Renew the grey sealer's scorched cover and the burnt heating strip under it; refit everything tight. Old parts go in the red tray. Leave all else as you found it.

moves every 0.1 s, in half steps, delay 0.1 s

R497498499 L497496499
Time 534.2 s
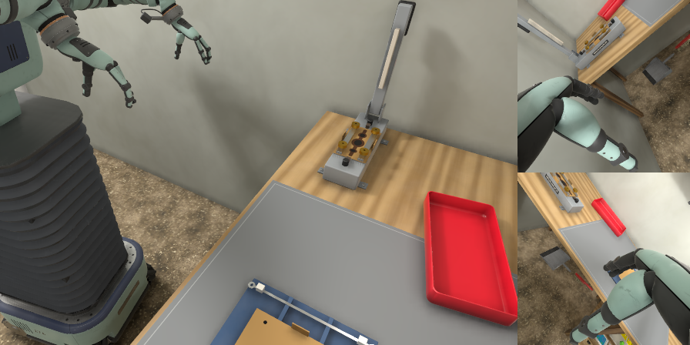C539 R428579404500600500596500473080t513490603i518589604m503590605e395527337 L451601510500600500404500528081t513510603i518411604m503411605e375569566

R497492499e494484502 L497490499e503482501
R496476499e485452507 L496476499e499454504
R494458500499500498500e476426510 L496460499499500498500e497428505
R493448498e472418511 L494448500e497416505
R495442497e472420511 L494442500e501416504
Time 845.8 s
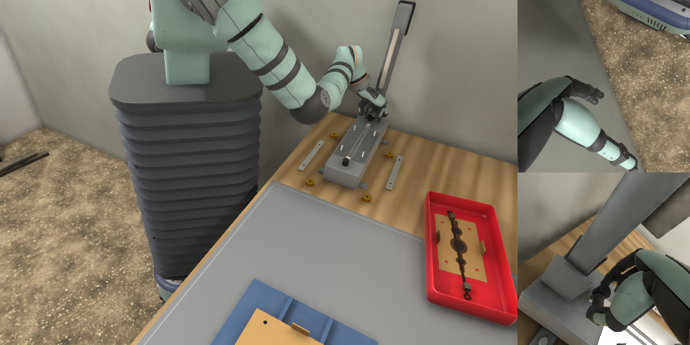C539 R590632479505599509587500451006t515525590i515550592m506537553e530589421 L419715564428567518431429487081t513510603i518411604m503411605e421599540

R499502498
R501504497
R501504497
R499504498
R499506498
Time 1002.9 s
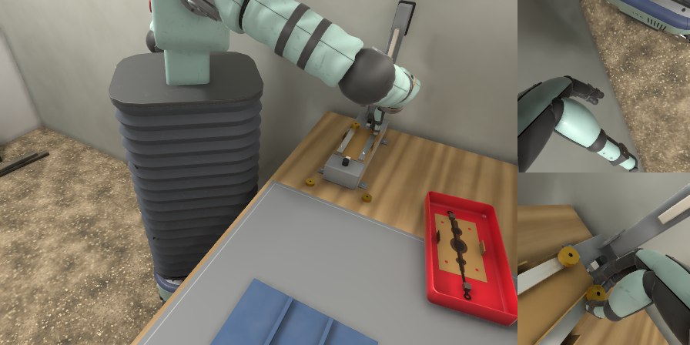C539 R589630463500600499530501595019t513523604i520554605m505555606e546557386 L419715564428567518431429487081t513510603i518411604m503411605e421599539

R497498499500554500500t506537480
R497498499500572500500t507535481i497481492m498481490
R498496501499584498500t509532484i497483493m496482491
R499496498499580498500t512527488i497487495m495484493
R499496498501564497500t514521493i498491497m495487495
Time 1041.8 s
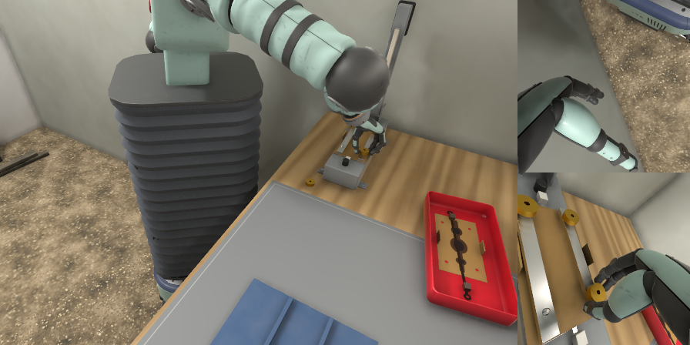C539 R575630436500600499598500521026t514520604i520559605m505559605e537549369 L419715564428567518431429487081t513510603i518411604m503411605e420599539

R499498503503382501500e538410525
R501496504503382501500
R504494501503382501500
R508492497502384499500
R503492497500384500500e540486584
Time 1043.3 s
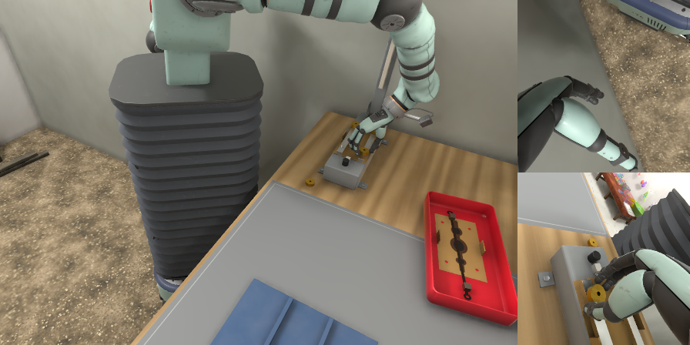C539 R575630436500600500401500485027t513519605i520559605m505559605e559534412 L419715564428567518431429488081t513510603i518411604m503411605e420599539

R499498498500498500500
hold
hold
R497496499500502500500t500506500i500495500m500496501
R497496499500504500500
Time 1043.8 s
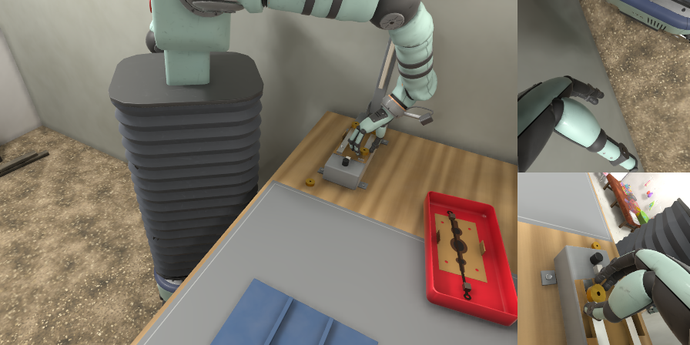C539 R575630436500600500402500481027t513519605i520559605m505559605e559534414 L419715564428567518431429487081t513510603i518411604m503411605e420599539

R497498499499508498500i500495500m501495500
R497498499499510498500t500506498i500499499m500499498
R497496499500516500500t501517495i499494498m500495497
R497496499500528500500t503526489i498489496m499490495
R497496499500544500500t505532485i498486495m499487494
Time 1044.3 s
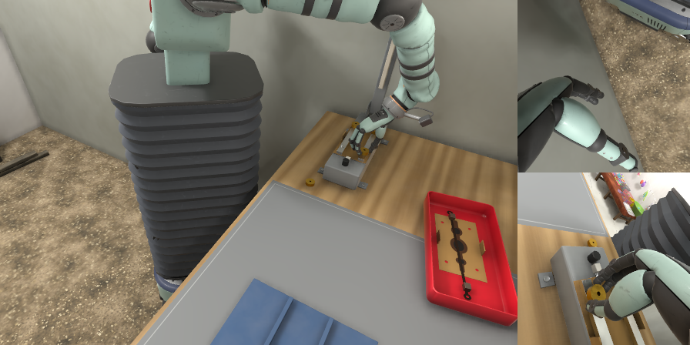C539 R575630436500600499400500492018t512524604i520555605m505555604e559534412 L419715564428567518431429487081t513510603i518411604m503411605e420599539

R497496499502562499500t506535482i497484494m499485493
R496496499502586499500t506535482i497482493m500483493
R496496499500606500500t505533483m501484493
R496496499500612500500t504531485i498484494m501487494
R497496499502614499500t503527489i499487496m499489496
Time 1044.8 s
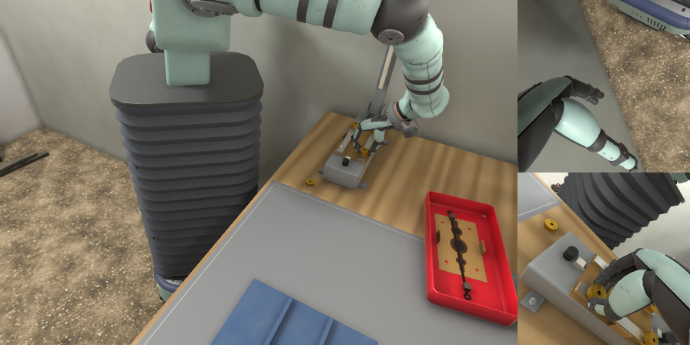C539 R575630436500600499422501562016t513525604i520554605m506554604e556534397 L419715564428567518431429487081t513510603i518411604m503411605e420599539

R497496499502616499500t503522492i499490497m499491497e466482423
R498496501502614499500t502517494i499492498m500493498
R498496501502614499500t502513496i498494498m500495498
R498496501502616499500t502511497i498495499m500496499
R499496503500616500500t502510497
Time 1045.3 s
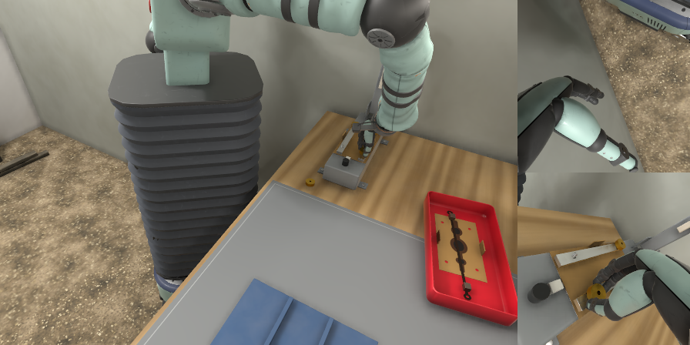C539 R575630436500600500517500598017t512525604i520555605m505555605e547529378 L419715564428567518431429487081t513510603i518411604m503411605e420599539

R501496502500614500500t502515496i499493498m500494498
R500498500500614500500t502518494i499491497m500493497
R500498500500614500500t502520493m500493497e506536511
R499496498499614498500e513544525
R499496498497614499500e520546540
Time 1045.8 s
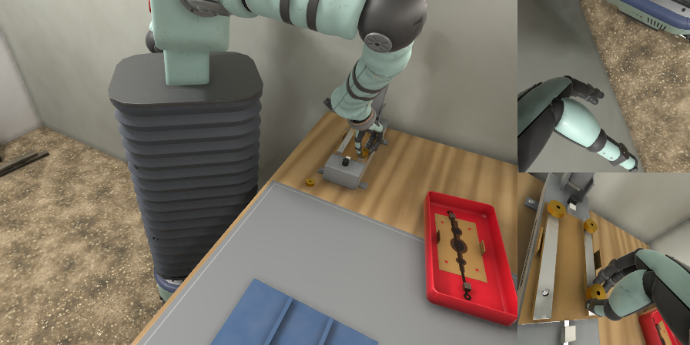C539 R575630436499600501595500531017t513524604i520554605m505554605e547531377 L419715564428567518431429487081t513510603i518411604m503411605e420599539

R500498500498614501500t502520493i498490497m499492497e524546553
R500498500497608499500t502521493e526536559
R500496500497580499500
R499496503499552498500e494552508
R497498505500538500500t502519493m501493497e451618468
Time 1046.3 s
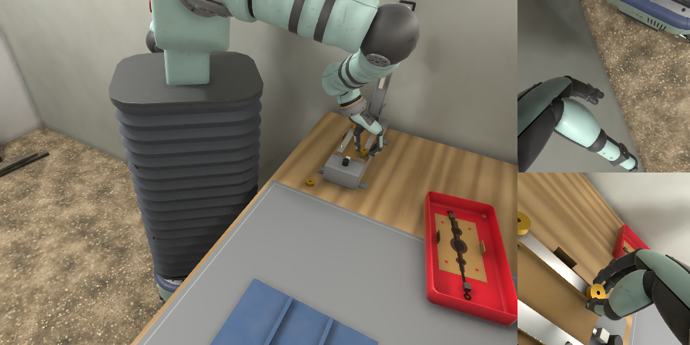C539 R575630437500600500583500444017t513525604i520554605m504554605e552541390 L419715564428567518431429488081t513510603i518411604m503411605e420599539

R499496496500530500500t502517494i498491497e432634461
R499496492499516498500t503515495i498491497e455578479
R499498496499504498500m500493497
Rt501518494m499494498
hold
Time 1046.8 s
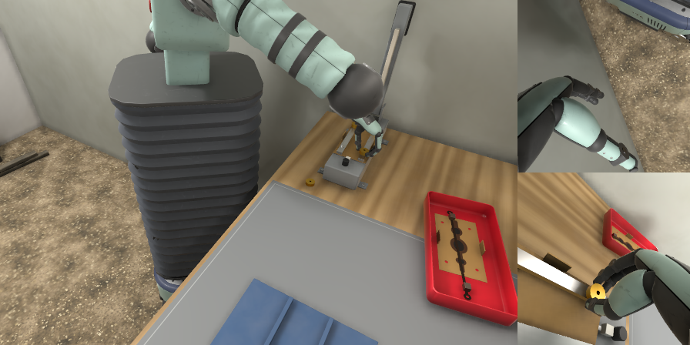C539 R575630437500600500572500430017t514524604i520554605m506554605e542563384 L419715564428567518431429487081t513510603i518411604m503411605e420599539

R499496498500496500500t500510497i499495499m500496499
R499496498500488500500t500501500i500499500m501500500
R499496498499474498500t500499500i500501500m501501500
R499498498499452498500t500499500i500502500m500502500
R499498498500428500500t499498500i500502500m500502500
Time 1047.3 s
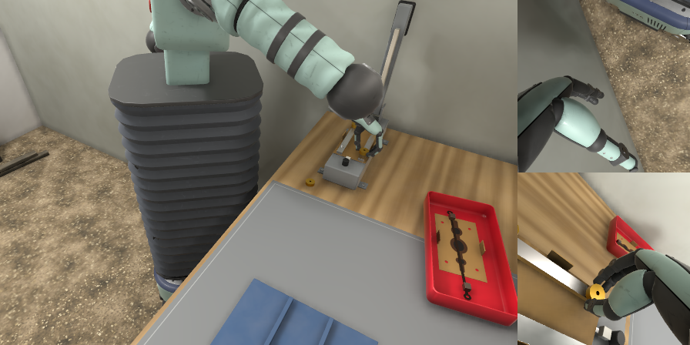C539 R575630436500600499581500442020t514522605i520556605m506555605e542562382 L419715564428567518431429487081t513510603i518411604m503411605e421599539

R499498498501404502500t499498500i500503500m500503500e482448441
R500496500503388501500t499497500
R498496501503382501500e482428447
R498496501502380499500m500501500
R498496501502382499500m500501500e506424487
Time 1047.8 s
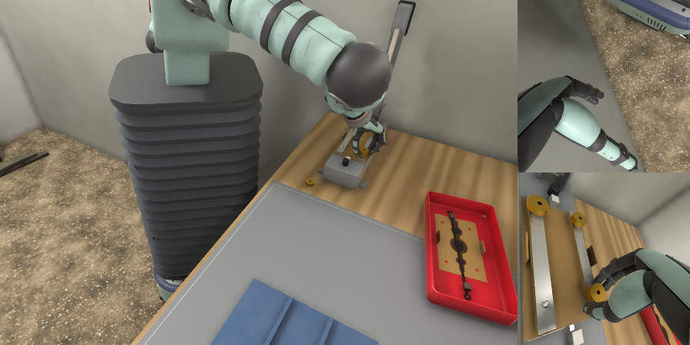C539 R574630436499600499595501532027t513519605i520559605m506558605e537549369 L419715564428567518431429487081t513510603i518411604m503411605e420599539

R499496503503382501500i500501500
R499496504503382501500t499500500
R504494501502384499500e579410611
R508492497500386500500
R501492497498384501500e541482585
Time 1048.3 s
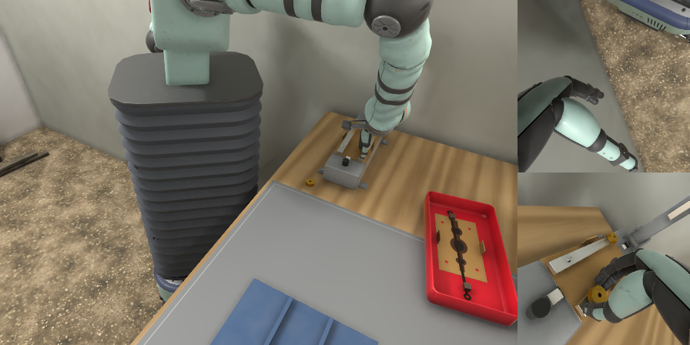C539 R575630437501600501514499599028t513519605i520560605m506559605e548527380 L419715564428567518431429487081t513510603i518411604m503411605e421599539

R499492498498382501500e523526551
R496496495496382501500e515542539
R498498494496384501500
R499498496498384501500e519530570
R500496500498384501500
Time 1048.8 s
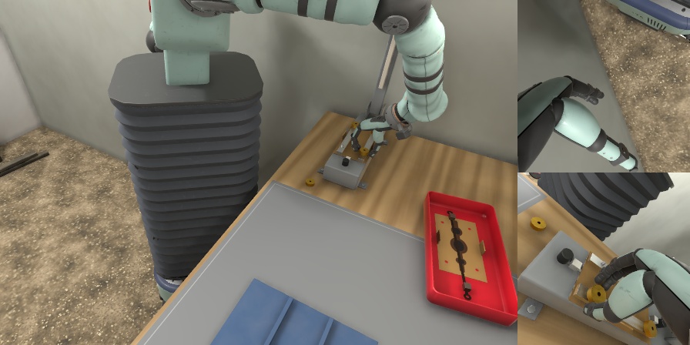C539 R574630436500600501412500548028t513519605i520560605m506559605e557532401 L419715564428567518431429487081t513510603i518411604m503411605e421599539

R499496503498394501500e512516568
R499496503498412501500
R500496500498438501500
R499496498499470498500
hold
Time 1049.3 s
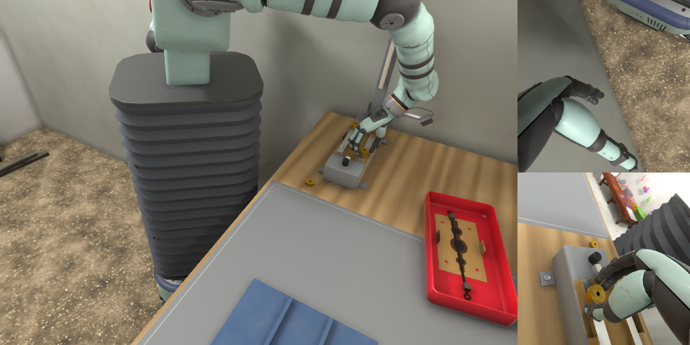C539 R575630436500600500402500482028t513519605i520560605m506559605e559534413 L419715564428567518431429488081t513510603i518411604m503411605e420599539

hold
hold
Rt500506500i500495500m500496500
R498496501500504500500
R498496501500508500500t500506500i500495500m500496500
R497498499500510500500t501506498i499498499m500499499
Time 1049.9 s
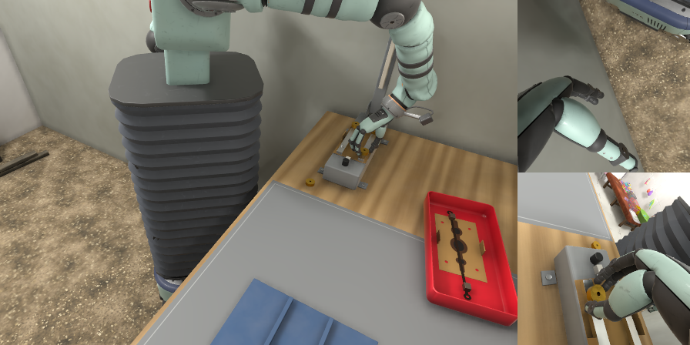C539 R575630436500600500402500482022t513522605i520556605m505556605e559533413 L419715564428567518431429487081t513510603i518411604m503411605e421599539

R497498499500516500500t502521492i498491497m499492496
R497496499500526500500t504533484i498485494m499485493
R497496499500542500500t505537480i498482493m499483492
R496496499500560500500t506538478i497481492m499482491
R496496499500580500500t506538479i497481492m499481491
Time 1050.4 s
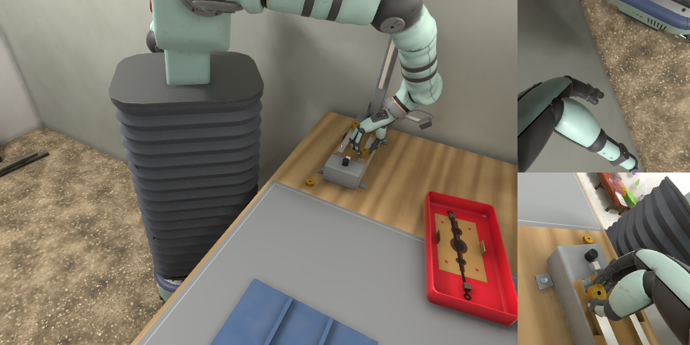C539 R575630436500600500400500504016t512526604i521554605m505555604e558534409 L420715564428567518431429487081t513510603i518411604m503411605e420599539

R496496499500598500500t505535481i497482493m501483492
R496496501502604499500t503531484i498483494m504487494
R496494501502606499500t501526488i497487496m505490496
R494496500502608499500t501521492i497489497m502492497
R496496501502606499500t500516495i497492498m502494498
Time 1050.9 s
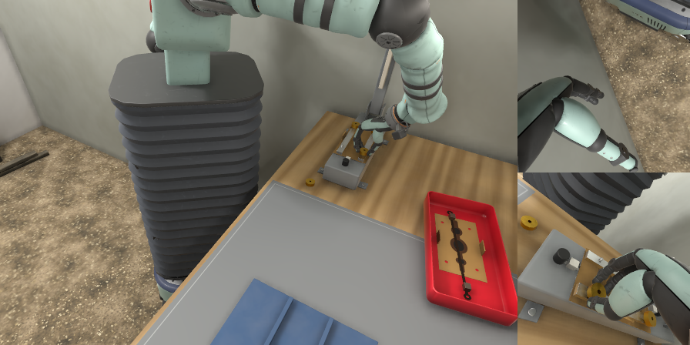C539 R575630436500600499440501580015t513526604i522554605m503554604e553533388 L419715564428567518431429487081t513510603i518411604m503411605e420599539

R496496501500606500500t501511497i497494498m501495498
R499496503500606500500t501508498i498496499m501496499
R501496502502606499500t501507498i498497499m501497499
R501496502502606499500t502511497i498495498m500495498
R502496499499606498500t503517495i498493498m500492497e500502500
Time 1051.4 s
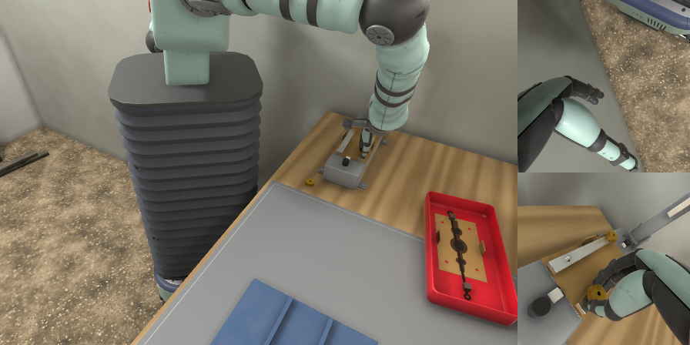C539 R574630436500600500536500593018t511524604i520554605m505555605e546528377 L419715564428567518431429487081t513510603i518411604m503411605e421599539

R500498500499604498500t504523492i498490497m499490496
R499498498499604498500t506527489i498488496m500489495e508530510
R501498497498606501500t507525490
R502498499498606501500t507523491m500489496
R499498498497602499500t507522492i498489496m499490496e521540546
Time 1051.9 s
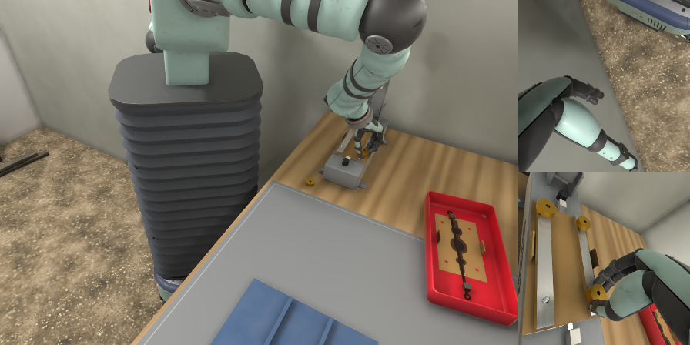C539 R574630437499600501598501520016t509525604i520554605m506555605e548533379 L419715564428567518431429487081t513510603i518411604m503411605e420599539

R499498498497586499500t508521493
R500496500499568498500t510517494i499491497m499493497
R499496503499538498500t511515495i499492497m499495498
Rt512512496i499493498m500498499
R502496506500502500500t512510497i498491497m500499500
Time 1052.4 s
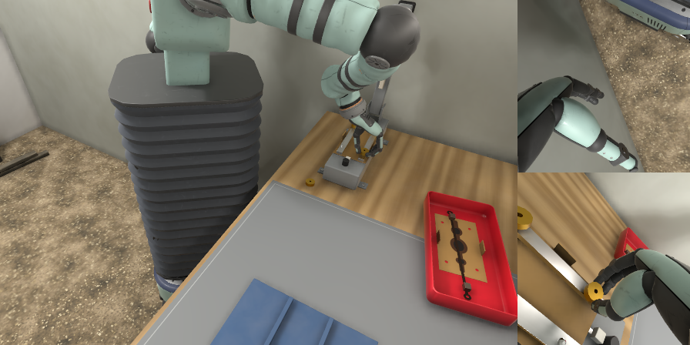C539 R574630436500600500588500452013t507528603i520555605m505551603e552541388 L419715564428567518431429487081t513510603i518411604m503411605e420599539

Rt512512496i498489497m500497499
Rt512514496i498488497
R504496505499502498500t512515495i498487496m500496498
R504496505499516498500
R503496509500530500500t513514495i498490496m500497499e492540501
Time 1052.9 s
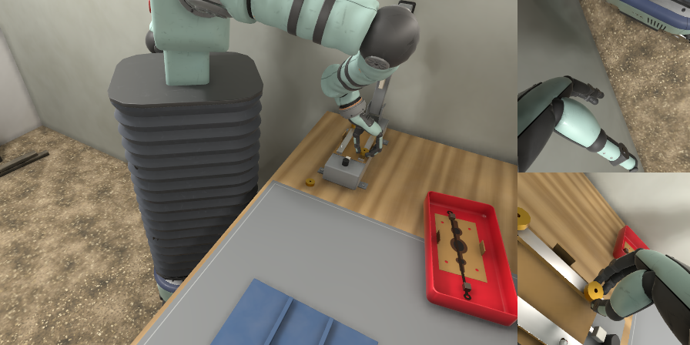C539 R574630436500600500587500451013t508528603i520555605m505551603e552541389 L419715564428567518431429487081t513510603i518411604m503411605e420599539

R503496514500534500500t513513496i498490497m499498500e454612471
R503496508500530500500t513512497e434634465
R504498499500518500500t512515495i498486496m500493497e456582481
R504498499t510518493i498485495
Ri498487496m500495498
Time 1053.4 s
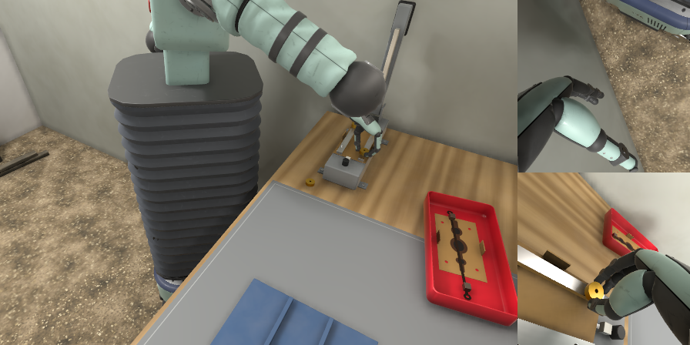C539 R574630436499600500572501431016t511525604i520556605m505553604e543562384 L419715564428567518431429487081t513510603i518411604m503411605e421599539

Rt510517494
Rt506510497i499493498m500497499
Rt501501500i500499500m500499500
Rt500499500i500501500m500501500
Rt500499500i500502500m500502500
Rt501499500i500502500m500503500
Rt501498500i500503500m500503500
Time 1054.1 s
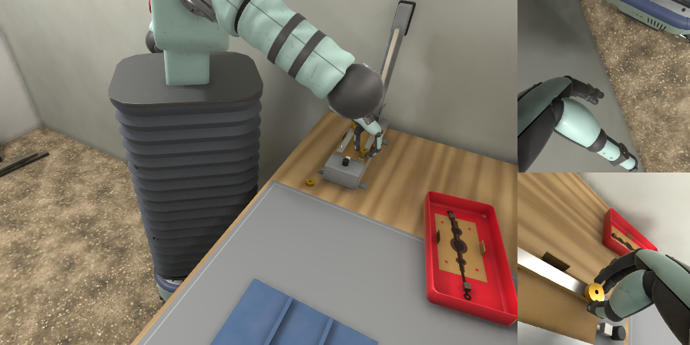C539 R574630436499600500572500431020t510523604i520558605m505554604e542563384 L419715564428567518431429487081t513510603i518411604m503411605e420599539

Rt502494500i500504500m500505500
Rt503494500i500502500
Rt502496500m500504501
Rt501499500
R500492500499492498500
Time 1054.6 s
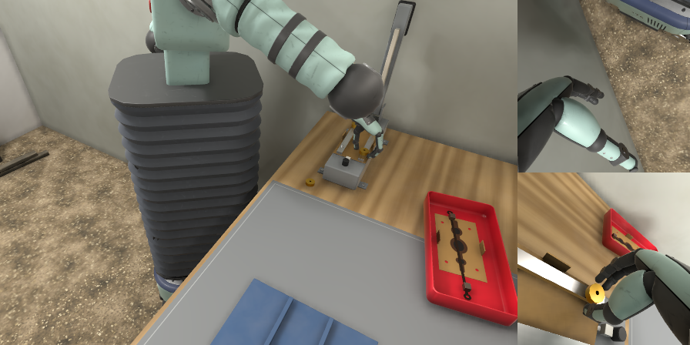C539 R575630436499600500572500431031t513517604i520561605m505560605e542563384 L419715564428567518431429487081t513510603i518411604m503411605e420599539

R500478500500476500500
R495468497500454500500
R488462496500434500500
R473468490500420500500
R456484481500412500500e458442423
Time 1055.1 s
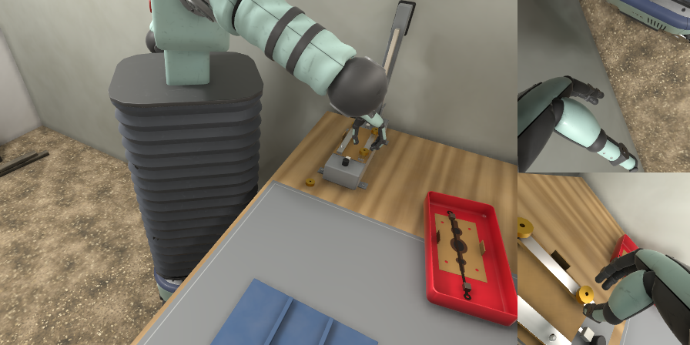C539 R573623436500600499593500464031t513517604i520561605m505561605e540557376 L419715564428567518431429487081t513510603i518411604m503411605e420599539

R441500475501410502500e449440424
R437506475503410501500e446440432
R435506475503410501500e449438443
R435504475501408502500
R437506475501408502500
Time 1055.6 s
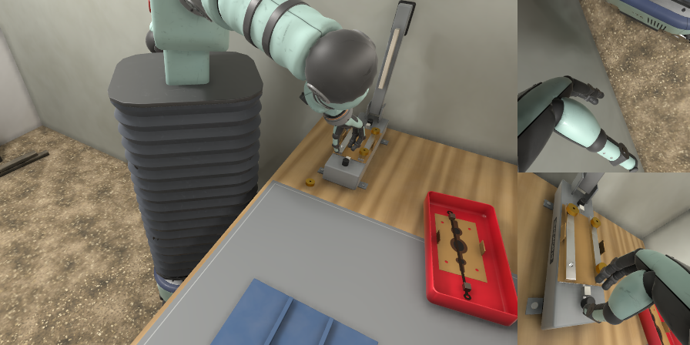C539 R557624429501600499588500547031t513517604i520561605m505561605e528541358 L419715564428567518431429487081t513510603i518411604m503411605e421599539

R437506475501410502500
R437508477501410502500
R441514480501410504500
R454526482501412504500
R474546485499418503500
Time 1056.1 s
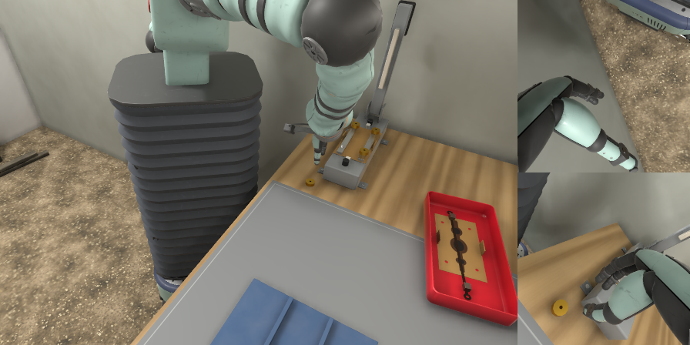C539 R540627423501600501522499598031t513517604i520561605m505561605e525528355 L419715564428567518431429487081t513510603i518411604m503411605e421599539

R489556491496430501500
R497550497496450501500
R500532500499470503500
R500512500500486500500
hold
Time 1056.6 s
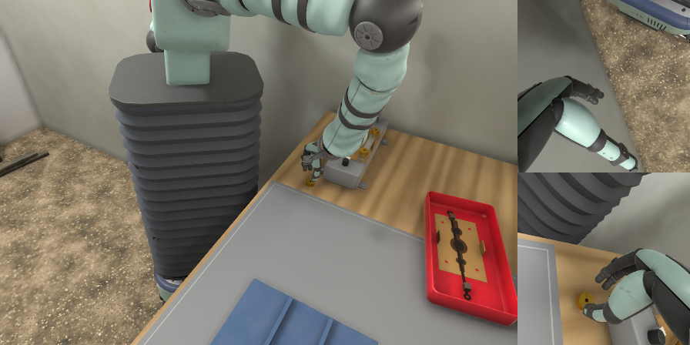C539 R538639422500600500473500596031t513517604i520561605m505561605e542529370 L419715564428567518431429487081t513510603i518411604m503411605e421599539

R498498501
hold
R500504500
R501520497
R501528497
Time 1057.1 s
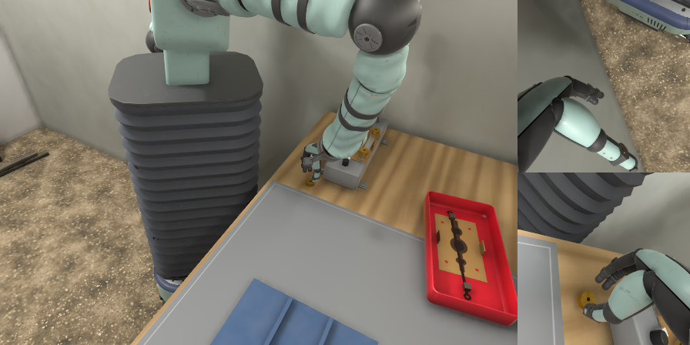C539 R538640422500600500472500596031t513517604i520561605m505561605e542530371 L419715564428567518431429487081t513510603i518411604m503411605e421599539

R501528497
R500520500
R501508502
hold
hold
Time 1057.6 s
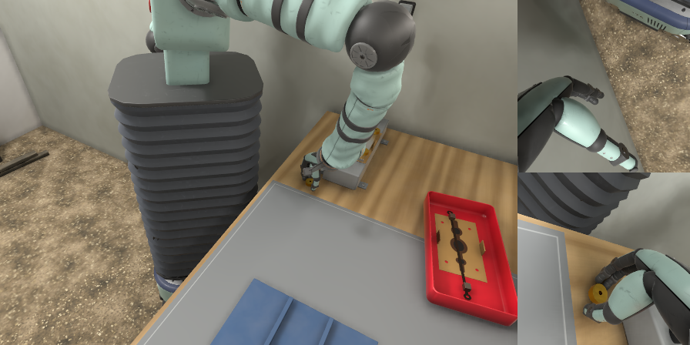C539 R538646421500600500473500596031t513517604i520561605m505561605e542536371 L419715564428567518431429487081t513510603i518411604m503411605e421599539

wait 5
Rt500505500i500495500m501495500
hold
Rt500505500i500495500m500495500
Rt500504500i500496500m500496500
Rt500501500i500499500m500499500
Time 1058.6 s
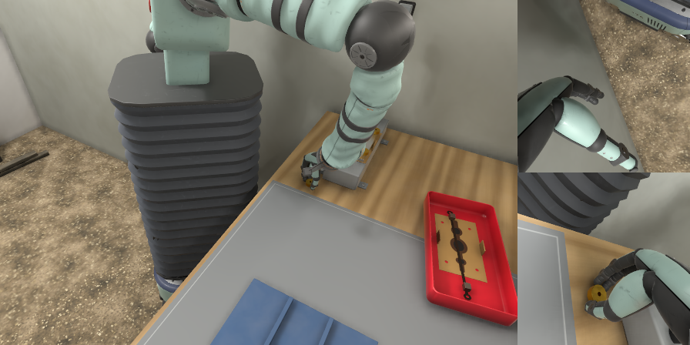C539 R538646421500600500473500596022t513522604i520556605m505556606e542536371 L419715564428567518431429487081t513510603i518411604m503411605e421599539

Rt500508498i500496499m500496498
Rt501515496i499493498m499493497
Rt501518494i499492497m499491496
R500488500500496500500t501518494i499491497m500490496
R500468500500490500500e506472506
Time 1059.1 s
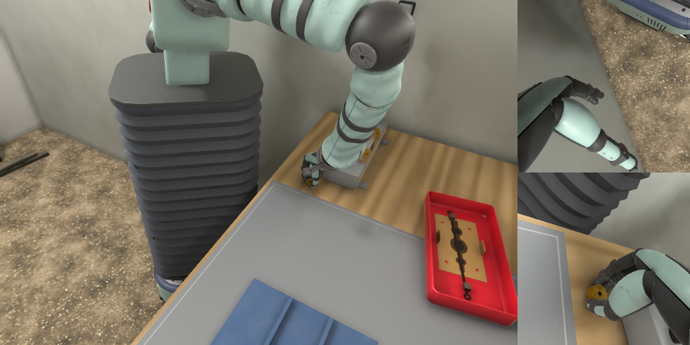C539 R538646421500600500472500596017t513525604i520554605m505555605e542536371 L419715564428567518431429487081t513510603i518411604m503411605e421599539

R501446502498480501500e513446515
R501428504498470501500
R507422508501462502500e520422535
R516428518501450502500e520438542
R529448530500438500500e525464551
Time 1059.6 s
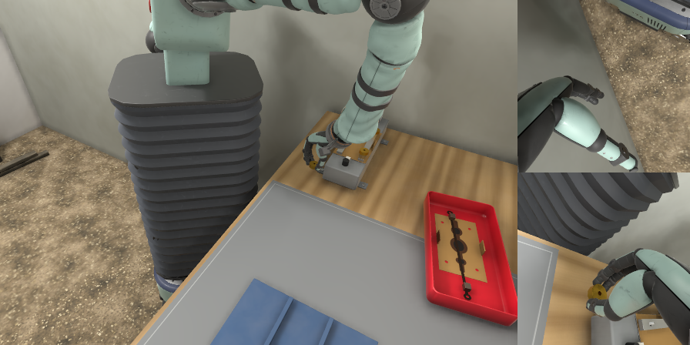C539 R540630422500600501448500586017t513525604i520553605m506555605e545521376 L419715564428567518431429487081t513510603i518411604m503411605e420599539

R544470542498428501500e533492563
R555484551498420501500e539520573
R561494558498416501500e539538580
R562496559500416500500e535534592
R557496557500420500500
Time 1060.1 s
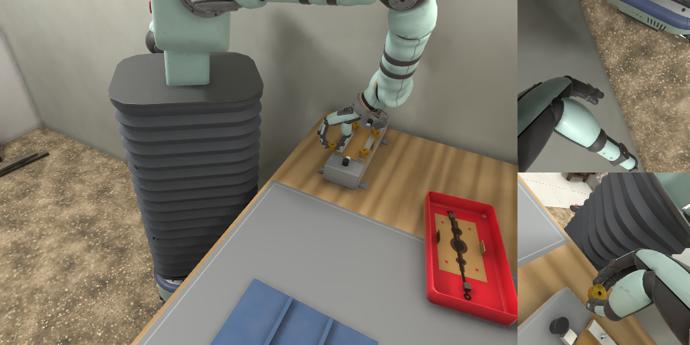C539 R554625435500600500404500529017t513525604i520553605m506555605e554521394 L419715564428567518431429487081t513510603i518411604m503411605e420599539

R543500547500432500500
R524510528499450498500
R509512509499470498500t503517494e504518530
R502506499
R499500498502498499500
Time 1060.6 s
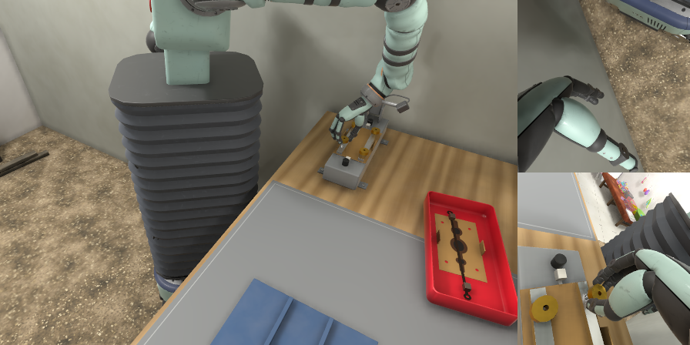C539 R562627444499600499402499481017t513525604i520554605m506555605e559527414 L419715564428567518431429488081t513510603i518411604m503411605e421599539

hold
hold
R496498499t502520493i498489497m499489496
R496502499t502526489i497486495m499486494
R497504499
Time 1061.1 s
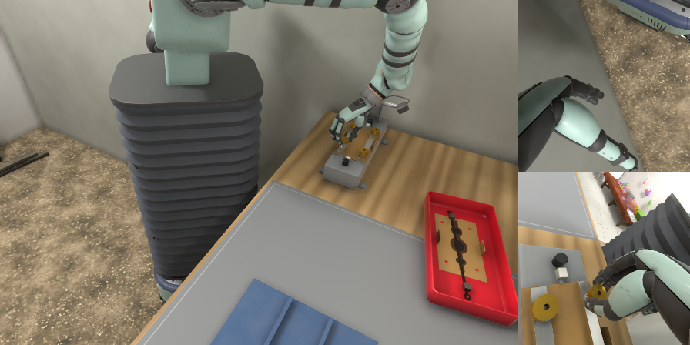C539 R562627444500600500402500481017t514525604i520553605m506555605e559527414 L419715564428567518431429487081t513510603i518411604m503411605e420599539

R497504499
R497504499t502524491i498487496m499487495
R498504501t502523491i499488496m499488495
R498502501t502520493i499489497m499489496
R497502499t501517494i499491497m500491497
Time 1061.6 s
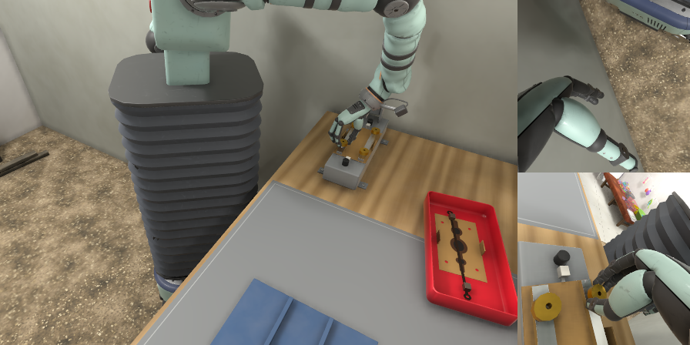C539 R562629444500600500402500481016t513525604i520553605m505554605e559529414 L419715564428567518431429487081t513510603i518411604m503411605e420599539

R497500499500506500500t501514496i498492498m500492498
R498496501500518500500t500512497i499494498m500493498
R498496501500540500500t500510497i499495498m500494498
R497498499499562498500t500509498m500495498
R499498498499586498500t500508498i499496499
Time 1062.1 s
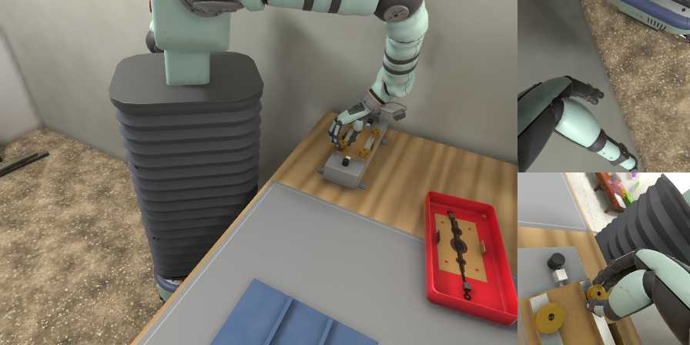C539 R562629444500600500400500503017t513524604i520553605m506555606e559530411 L419715564428567518431429487081t513510603i518411604m503411605e420599539

R500496500502606499500t501512497i499494499m499493498
R500496500502614499500t502518495i498492498m499491497
R500498500502616499500t502518494i498491497m499490496
R500498500502616499500t502516495i498492497m500492496
R500496500502616499500t501513496i499493498m500493497
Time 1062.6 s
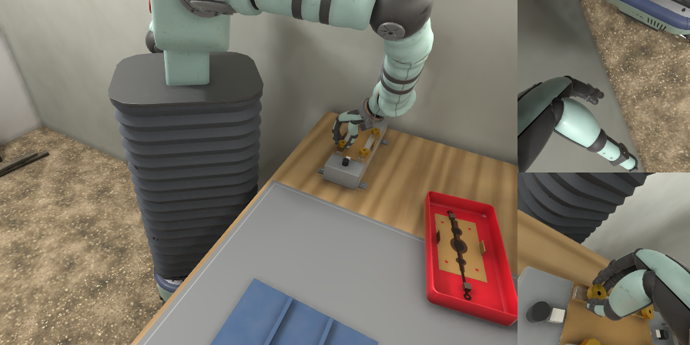C539 R562630444500600500450500587017t513524604i520553605m505554605e553530388 L419715564428567518431429487081t513510603i518411604m503411605e420599539

R500496500500616500500t501512496
R500498500500614500500t501513496
R501498502502614499500e491506484
R502496499499616498500t502515496
R501498497499616498500t502516495
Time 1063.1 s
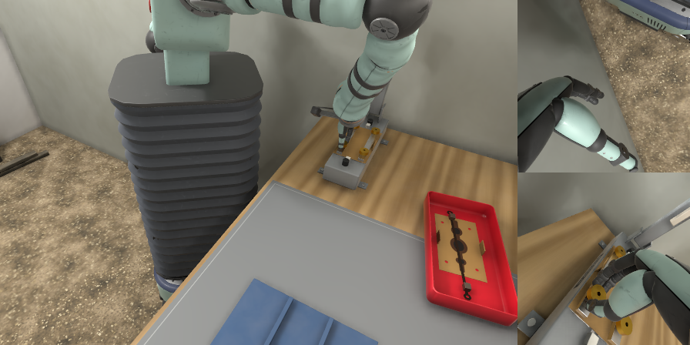C539 R562629444499600501555500584017t513523604i520553605m505554605e548527379 L419715564428567518431429487081t513510603i518411604m503411605e420599539

R501498497499614498500e504558511
R501498497500614500500t501515496
R502498499497612499500e514566542
R499498498497600499500
R500498500497586499500t500513496m500494498e495576529
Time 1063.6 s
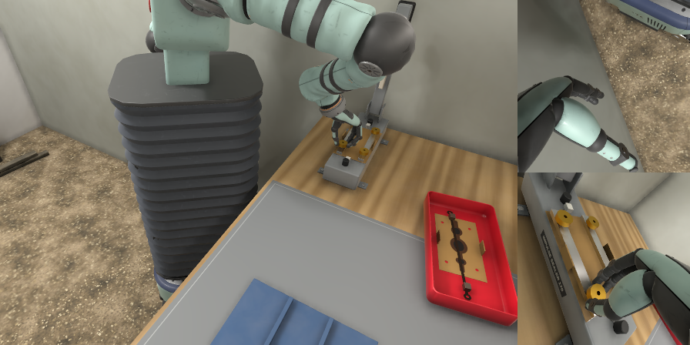C539 R562629444499600501600501493017t513524604i521554605m505554605e549543383 L419715564428567518431429487081t513510603i518411604m503411605e421599539

R499498503499576498500t500512497e458622501
R497496505499564498500t501510497i498494498m500495498e401680489
R499496504499552498500t503509498
R498498494499544498500t504507498i499495498e346678543
R497500491497526499500t504508498m500491497e404596536
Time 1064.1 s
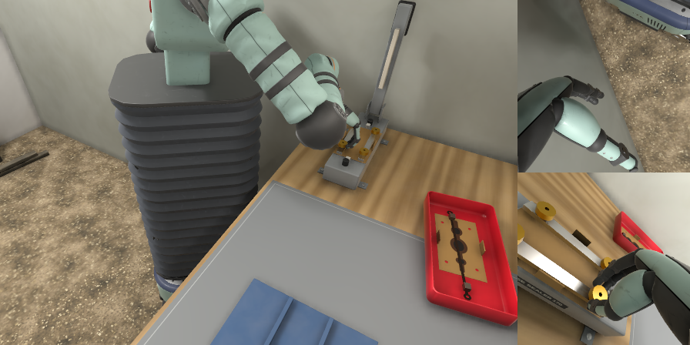C539 R562629445499600501577501436017t512524604i520553605m505556606e530580386 L419714564428567518431429487081t513510603i518411604m503411605e421599539

Rt502512496i499494498m500491497e466528513
Rt500517494i498491497m500491496
Rt500520493i498489497m499489496
R499498496499498498500t500513496i498493498m499493497
R499498498499490498500t500503500i500499500m500499500
